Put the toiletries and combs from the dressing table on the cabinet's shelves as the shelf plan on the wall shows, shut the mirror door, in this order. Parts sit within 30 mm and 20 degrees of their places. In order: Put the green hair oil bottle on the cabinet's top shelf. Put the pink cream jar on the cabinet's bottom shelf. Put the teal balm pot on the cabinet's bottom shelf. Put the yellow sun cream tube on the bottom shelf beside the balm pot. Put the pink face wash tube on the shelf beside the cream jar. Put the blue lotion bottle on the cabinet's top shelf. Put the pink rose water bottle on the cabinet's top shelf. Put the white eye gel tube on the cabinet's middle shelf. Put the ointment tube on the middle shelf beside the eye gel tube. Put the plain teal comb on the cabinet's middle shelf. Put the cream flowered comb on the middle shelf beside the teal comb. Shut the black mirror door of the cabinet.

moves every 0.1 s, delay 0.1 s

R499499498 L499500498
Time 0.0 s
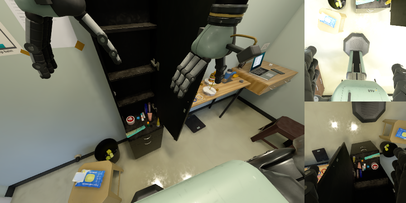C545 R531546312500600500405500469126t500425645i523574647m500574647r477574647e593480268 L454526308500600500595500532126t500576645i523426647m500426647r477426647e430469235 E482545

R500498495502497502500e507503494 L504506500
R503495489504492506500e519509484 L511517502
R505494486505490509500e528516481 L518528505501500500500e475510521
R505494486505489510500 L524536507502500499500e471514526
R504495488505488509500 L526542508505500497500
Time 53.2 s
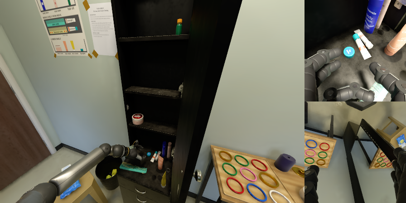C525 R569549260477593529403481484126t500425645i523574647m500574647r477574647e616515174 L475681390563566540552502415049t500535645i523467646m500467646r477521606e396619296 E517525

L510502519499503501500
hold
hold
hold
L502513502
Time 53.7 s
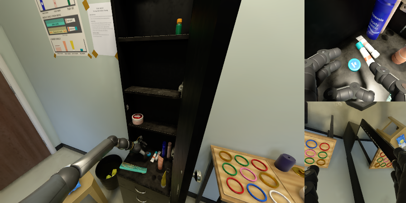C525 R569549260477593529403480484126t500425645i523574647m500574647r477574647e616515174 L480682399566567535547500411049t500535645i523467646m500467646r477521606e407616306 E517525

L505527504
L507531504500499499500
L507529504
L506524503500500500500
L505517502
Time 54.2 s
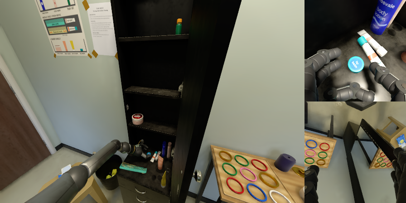C525 R569549260476593529403480484126t500425645i523574647m500574647r477574647e616515174 L483695401566566535547500412049t500535645i523467646m500467646r477521606e416618309 E517525

L503508500
L501502499
hold
L499499499
Lt500490500i500508500m500508500
Lt500488499i500506501m500506501
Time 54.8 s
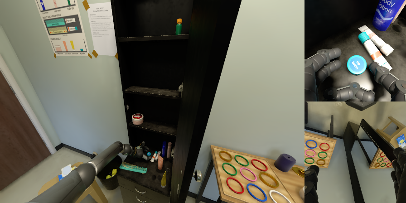C525 R569549260476593529403480484126t500425645i523574647m500574647r477574647e616515174 L484700401566567535547500412049t500534645i523467646m500467646r477521606e421618311 E517525

Li500506501m500506501
Lt500494500i500506501m500507501
Li500507500m500508500
Li500508499m500508499
Lt500497500i500508499m500509499
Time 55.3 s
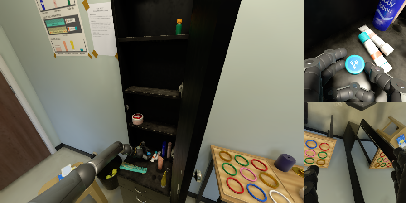C525 R569549260476593529403480484126t500425645i523574647m500574647r477574647e616515174 L484700401566567535547500412031t500525645i523477647m500476648r477521606e421618311 E517525

Lt500495499i500507499
Lt500493498m500508499
Lt500491497
Lt500490496
Lt500489496
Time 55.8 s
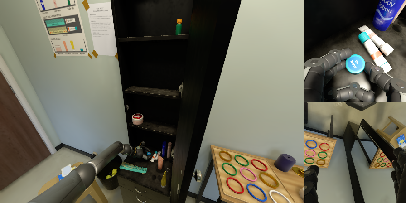C525 R569549260476593529403480484126t500425645i523574647m500574647r477574647e616515174 L484700401566567535547500412029t500524645i523485646m500477649r477521606e421618311 E517525

hold
hold
hold
L498487496
L496475491e472501489
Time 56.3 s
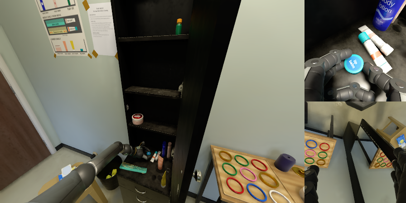C525 R569549260476593529403480484126t500425645i523574647m500574647r477574647e616515174 L484699401566567535547500412028t500521644i523485646m500475649r477521606e421618311 E517525

L490469479
L487468467
L492462467
L503454473
L512450480500502499500
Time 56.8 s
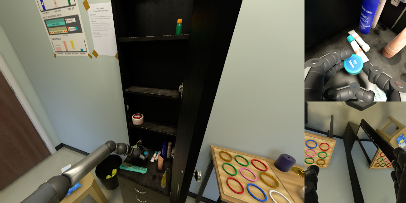C525 R569549260477593529403480484126t500425645i523574647m500574647r477574647e616515174 L480681389565567535547500412028t500521644i523485646m500474649r477521606e401619299 E517525

L516449485499505500500
L518450490499506500500e497485514
L519448492500506500500e500484516
L520450491e504487515
L520449492
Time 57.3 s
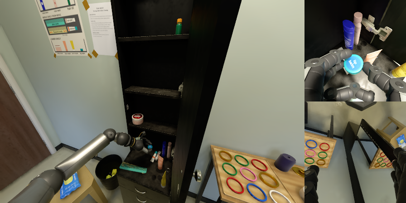C525 R569549260476593529403480484126t500425645i523574647m500574647r477574647e616515174 L489654382568567530541500409028t500521644i523485646m500474649r477521606e395613301 E517525

L521449492500500500500
L522450493500499500500
L524451496
L526454500
L531458507
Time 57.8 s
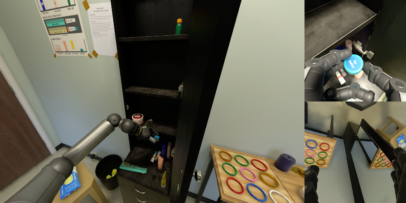C525 R569549260477593529403480484126t500425645i523574647m500574647r477574647e616515174 L501628379567567531542500409028t500521644i523485646m500474649r477521606e401606310 E517525

L535465515
L535480523
L533495529
L528503528
L522506524
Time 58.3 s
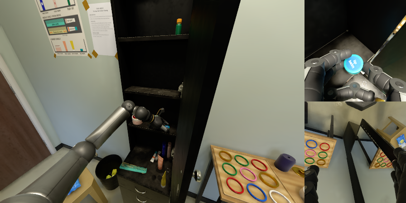C525 R569549260477593529403480484126t500425645i523574647m500574647r477574647e615515174 L519617391567567530541500409028t500521644i523485646m500474649r477521606e420598323 E517525

L515509517
L509511510
L503507505
L500502501
hold
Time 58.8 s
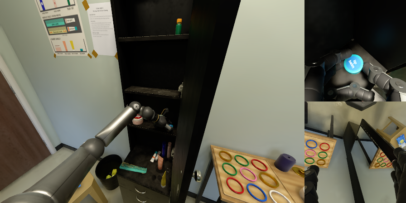C525 R569549260476593529403480484126t500425645i523574647m500574647r477574647e615515174 L526621398567567531541500409028t500521644i523485646m500474649r477521606e429596326 E517525

L499499499500499500500
hold
L499499499
hold
L498500498
L498500497
